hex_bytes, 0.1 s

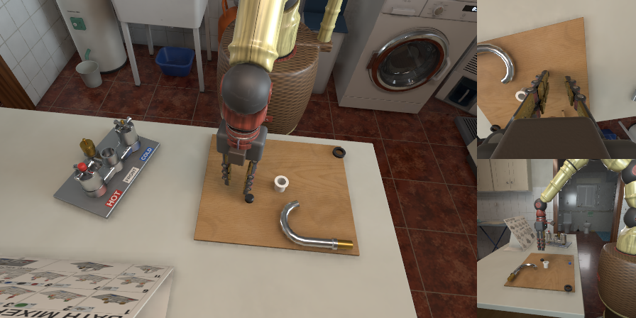R 29 585 377, 0 100 1, -97 0 24, 35. Camera 686, 4 80 60, 100 -5 0

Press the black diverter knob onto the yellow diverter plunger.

7E078E856800800800BCF
